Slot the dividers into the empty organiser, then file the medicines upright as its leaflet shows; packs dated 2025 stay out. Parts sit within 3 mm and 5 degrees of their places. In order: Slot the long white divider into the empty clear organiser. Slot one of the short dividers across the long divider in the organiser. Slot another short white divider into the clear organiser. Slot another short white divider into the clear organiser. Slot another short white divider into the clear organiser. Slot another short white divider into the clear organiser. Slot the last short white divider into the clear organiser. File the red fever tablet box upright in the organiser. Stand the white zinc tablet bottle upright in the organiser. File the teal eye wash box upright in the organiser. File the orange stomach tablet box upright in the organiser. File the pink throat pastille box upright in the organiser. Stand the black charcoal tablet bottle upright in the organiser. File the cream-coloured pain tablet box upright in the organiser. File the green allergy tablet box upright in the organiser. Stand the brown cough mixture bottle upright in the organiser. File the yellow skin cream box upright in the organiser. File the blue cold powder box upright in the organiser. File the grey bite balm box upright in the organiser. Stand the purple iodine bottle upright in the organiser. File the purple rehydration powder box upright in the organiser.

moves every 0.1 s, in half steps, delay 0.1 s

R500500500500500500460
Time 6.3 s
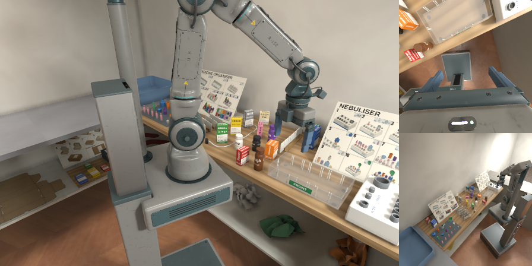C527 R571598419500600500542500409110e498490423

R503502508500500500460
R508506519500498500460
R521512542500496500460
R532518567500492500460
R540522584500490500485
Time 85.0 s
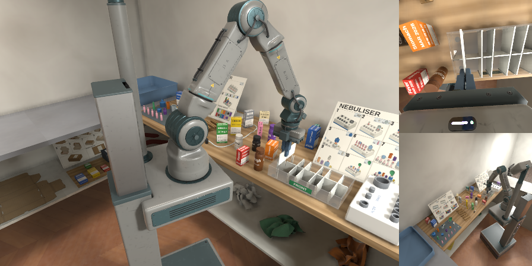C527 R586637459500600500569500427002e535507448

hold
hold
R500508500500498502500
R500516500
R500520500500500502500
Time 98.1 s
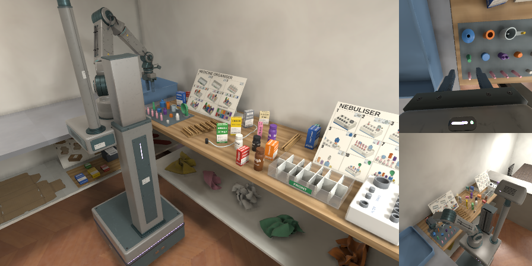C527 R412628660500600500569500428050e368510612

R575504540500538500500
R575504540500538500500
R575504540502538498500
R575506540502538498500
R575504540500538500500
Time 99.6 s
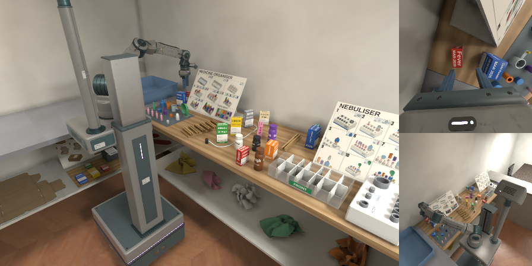C527 R473631693500600499468499405050e406553639

R517498510502510500500
R506504503
hold
R500502500
hold
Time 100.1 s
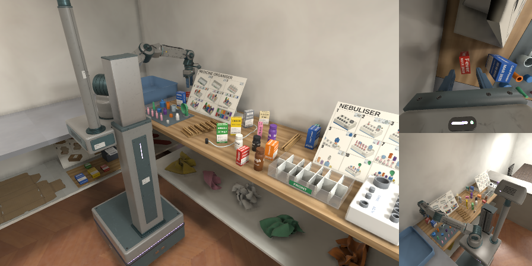C527 R478631695500600500459500409050e412558639

hold
hold
R500514500
R500532502
R498556502500498500500
R498566500e497538512
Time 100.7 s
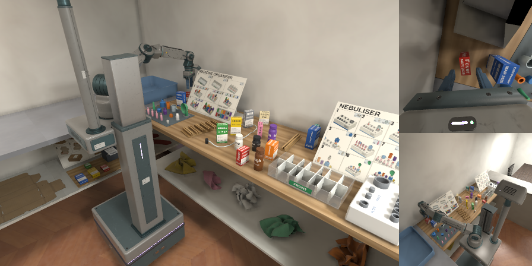C527 R478635696500600500460500409050e412560639

R500556500e499536510
R500536500e501522506
R500516500e502508502
R500508498
R500502500
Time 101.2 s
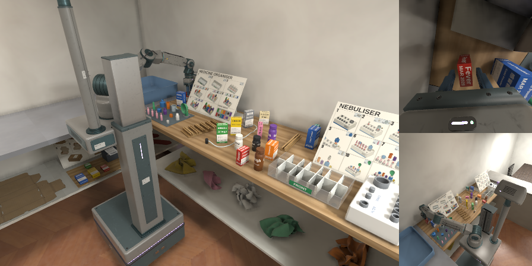C527 R478647696500600500460500408050e412567641

hold
R500500500500500500476
hold
hold
hold
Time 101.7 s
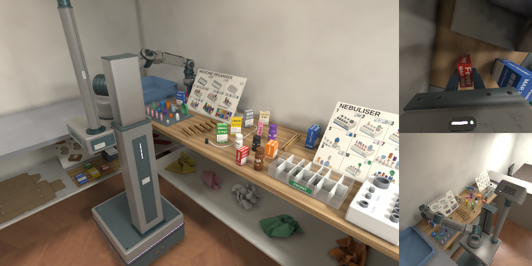C527 R478647696500600500460500408029e413567641

R500496500500500500495
R500484500
R498468500
R496448498500498500500
R487436495500492500500
R460440488498482500500
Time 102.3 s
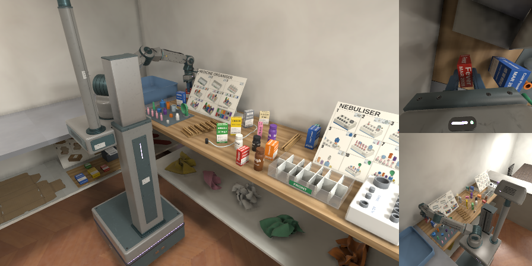C527 R477639696500600500462500408029e412563640

R429452482498474500500
R407466479500468500500
R398474473500464500500
R394480472498462500500
R394482472498462500500e413438478
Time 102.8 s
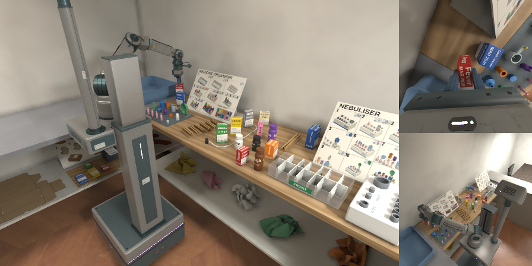C527 R456628690500600501489501401029e393543638

R396482468498464500500
R403482461498464500500
R421480445500466500500
R444478430500468500500
R476478412498466500500
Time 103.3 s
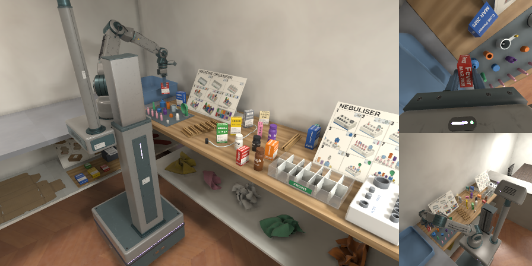C527 R431624678500600501522501403029e373525628

R507480403498464500500
R531482400498464500500
R543482400498464500500
R547482400498464500500
R549482402500466500500
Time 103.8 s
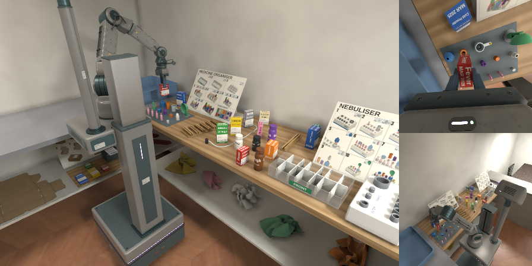C527 R436618652500600500554500416029e376509612

R546484406500466500500
R542486413498468500500
R531490434498476500500
R519492460498486500500
R510496483498494498500
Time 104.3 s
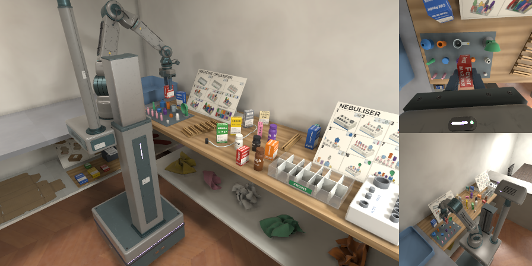C527 R446615630500600501575501433029e386501598

R504498496500498498500
R500500500
hold
hold
B495500503
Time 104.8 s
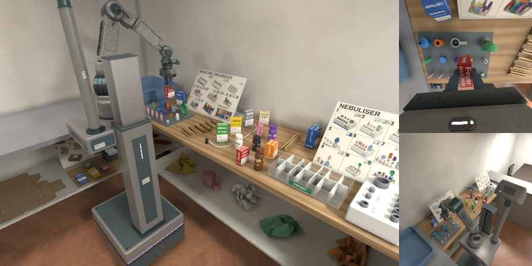C527 R447615629501600500576500435029e386500597

B485500507
B473500512
B463499517
B454499522
B446499525
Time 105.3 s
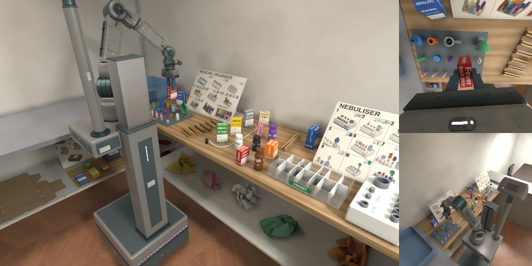C527 R452615622500600500578500438029e392501590

R500500500 B440498527
B436498530
B434498530
B434498529
B435498530
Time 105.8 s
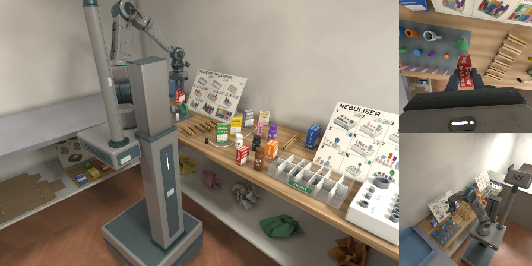C527 R468615605500600500584500447029e410501567

B439498527
B444499524
B451499521
B459499519
R500500500 B469499515
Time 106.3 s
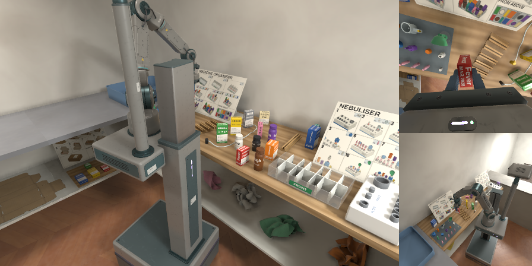C527 R484615592500600500589500455029e431501548

B480499508
B491500502
B495500495
B491500486
B482500474
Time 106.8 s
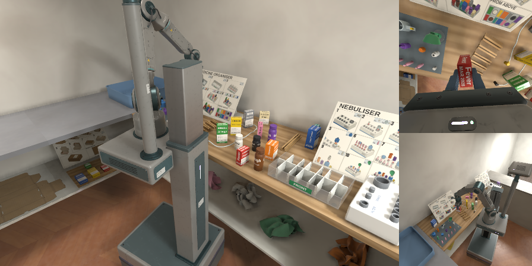C527 R489615588501600500590500456029e438501542

B473501462
R504498498500500502500 B465501451
B458502442
B453503435
B449503428
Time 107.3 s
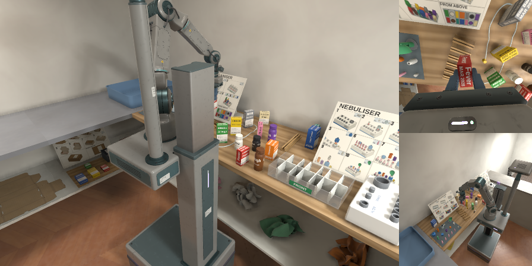C527 R520615570500600500582500442029e459501535

B445504424
B443504421
R502500498 B442505420
B443505422
B445504425
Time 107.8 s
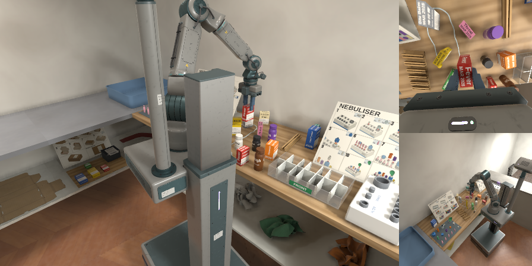C527 R563615528500600500561500421029e494501512

B448504431
B452503436
B458503444
B465502454
B472502464
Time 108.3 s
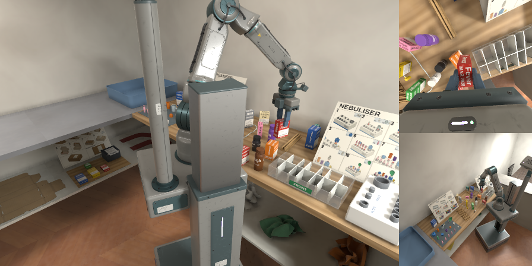C527 R590615484500600500540500408029e520501484

R498500502 B480501475
R498500502 B489501486
R498500504
hold
hold
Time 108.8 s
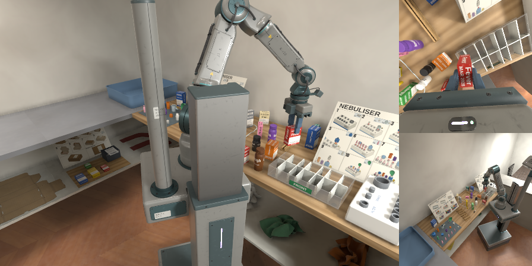C527 R595615471500600500534500406029e526501473

hold
R489506491500492500500 B500500500
R476516485500484500500
R463526474500474500500
R456536465500466500500
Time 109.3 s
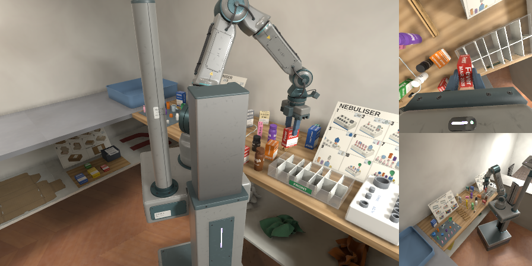C527 R591617469500600500542500409029e526500472

R453544463500464500500
R456546467500464500500
R469536477498472500500
R483526488498480500500
R491516495500490500500
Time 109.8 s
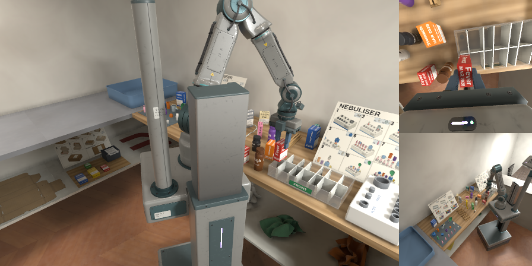C527 R581628461500600500567500426029e527499467

R498510498
hold
R500502500
hold
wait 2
R498510500500500502500
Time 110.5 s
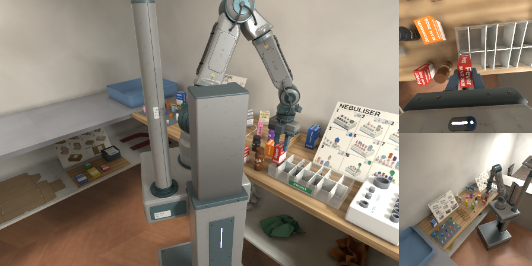C527 R580630461500600500569500428029e529499467

R498522498
R500532500500500502500
R500540500
R500548500
R500552500
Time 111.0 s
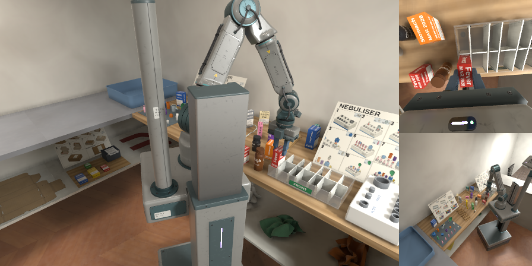C527 R580636461499600500569501428029e535503469

R500542500
R500524500
R500510500
hold
R500502500
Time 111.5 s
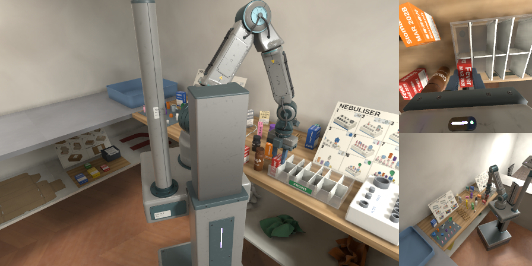C527 R580645461499600500569501428029e544507470

hold
hold
R500502500500500500513
hold
hold
hold
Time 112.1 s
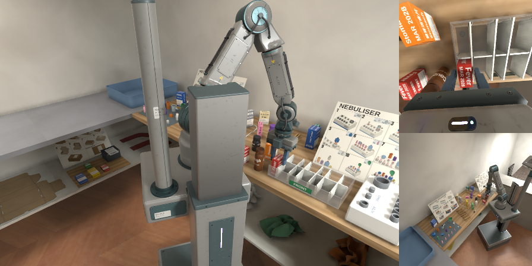C527 R580646461499600501569501428042e544507469

R500492500
R500480500
R498460502
R497434506498500498500
R488422519
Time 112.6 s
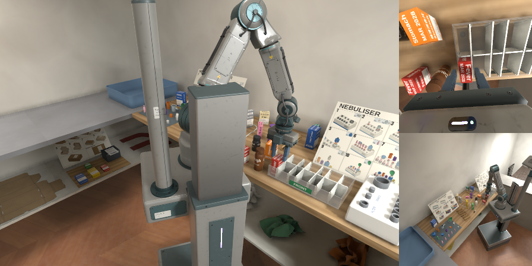C527 R580639461499600500569501428042e540505469

R475422541
R465434560
R456450574
R449468582500500500513
R448482587
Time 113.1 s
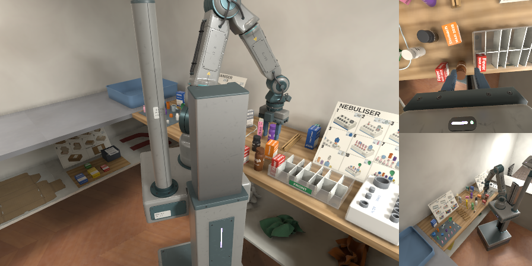C527 R571622475500600500569499428044e518496466

R448496587
R448508587502498502500
R448518587
R449528584
R453534580
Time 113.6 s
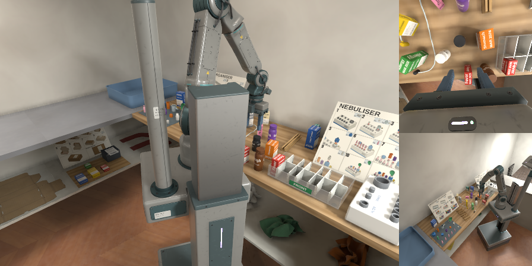C527 R557623498500600500570500428055e509495470

R456536574
R462528559
R475516541
R486506522
R497504508
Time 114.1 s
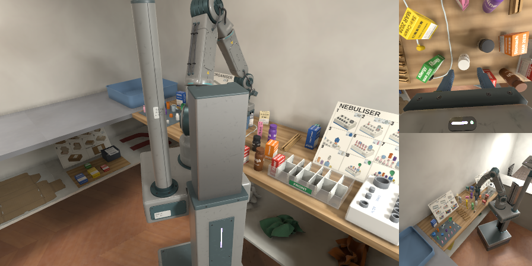C527 R547630514500600500570500428055e506500483

R500504502
R500504500
hold
hold
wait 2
R500514498
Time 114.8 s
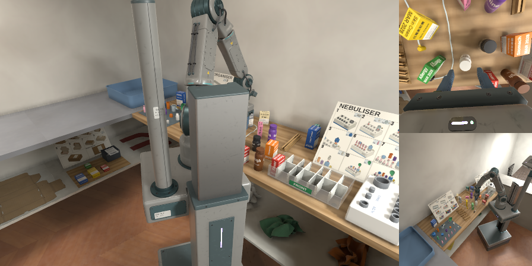C527 R547631515500600500570500428055e507501484

R498532498
R498552498e517526542
R496562498e524532548
R498554498e526528535
R500534498e522518520
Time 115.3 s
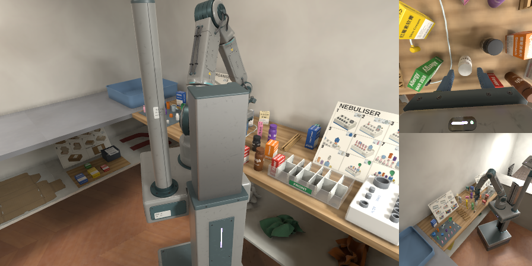C527 R547641514500600500570500428055e510506491

R500516500e513508511
R498506500e507504505
R500502500e502502500
hold
hold
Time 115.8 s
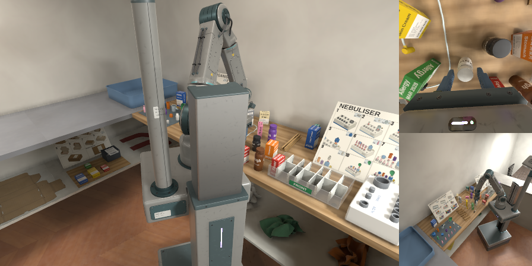C527 R546646514500600500570500428055e514508495

R500500502500500500476
hold
R500500500
hold
R500496500
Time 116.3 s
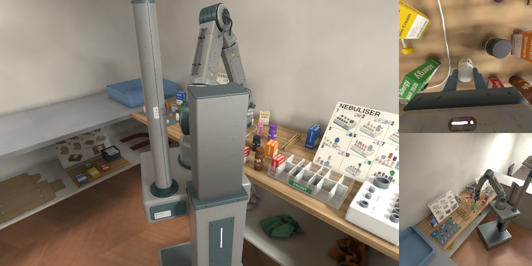C527 R546646514500600500570500428035e514508495

R500484500500500500495
R500468500
R502442496
R509420491
R525412475
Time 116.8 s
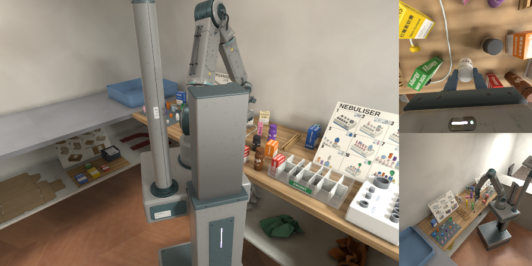C527 R547637514500600500570500428035e509504490

R544416459
R558430445
R567442438
R573454433
R576464429
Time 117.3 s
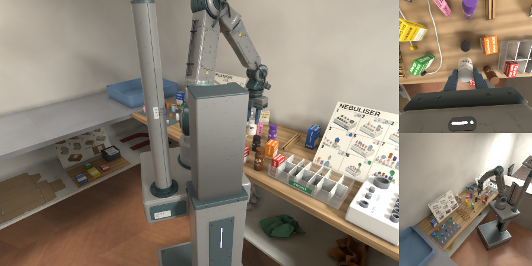C527 R561617501500600501570501429035e508496471

R578476427
R580486426498500498500
R580498426
R580510426
R578524429
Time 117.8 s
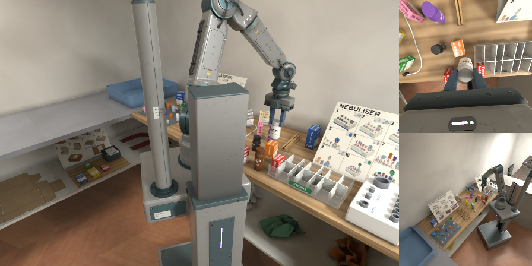C527 R582613481500600500570500428035e516496468

R575534431
R562550441
R547562454
R529552474
R511532489
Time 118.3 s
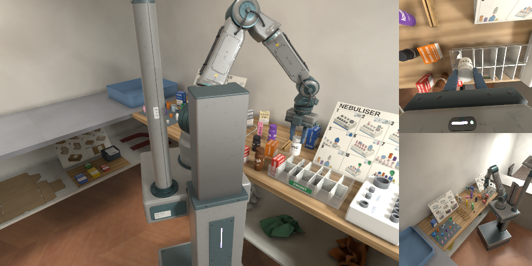C527 R599626465500600500570500428035e535504473

R502516498
R500508500
R500504500
R500502500
hold
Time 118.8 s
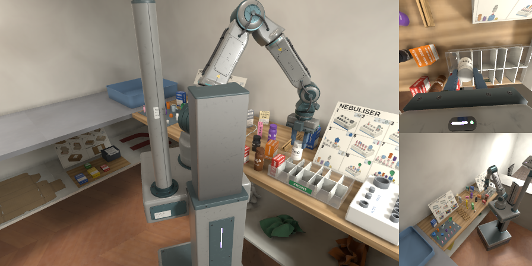C527 R600629465500600500570500428035e540507474

hold
hold
R498510500500500502500
R496520498
R498532498
R500540500
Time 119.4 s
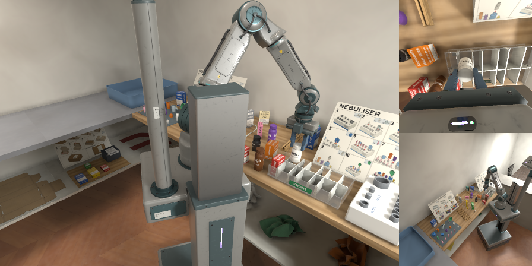C527 R600632465499600500570500428035e541508474

R500550500
R500552500
R500540500
R498524500
R500512500
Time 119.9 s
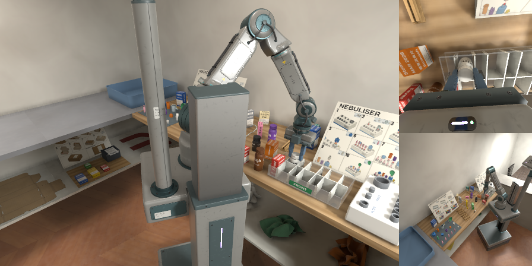C527 R600644465499600500570501428035e549514476

hold
hold
R500506500500500500513
hold
hold
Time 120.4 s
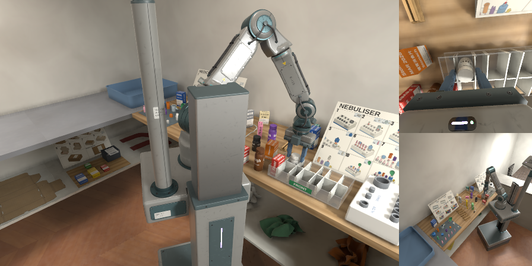C527 R600645465499600500570501428048e550515476

hold
R500490500
R500478500
R501462506
R502450514500500498500e462478506
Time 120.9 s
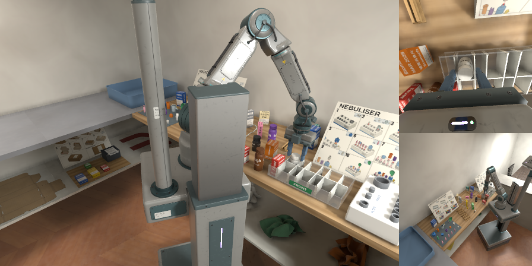C527 R600642465499600500570501428048e549514476

R506450536502500496500e461480515
R512462569504498496500e466490522
R519474592506498495500
R520482604506498495500
R523488608506498495496
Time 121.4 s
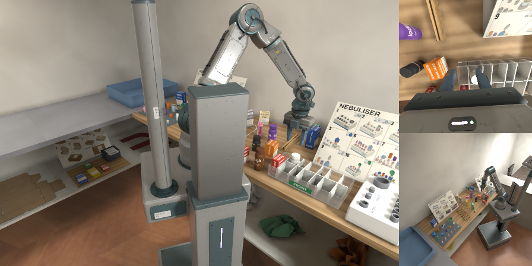C527 R603632481503600503570500429048e540510480

R525492608506498495500
R534492603505498493500
R543492598505498493500
R557490592507498495500
R570490585507498495500
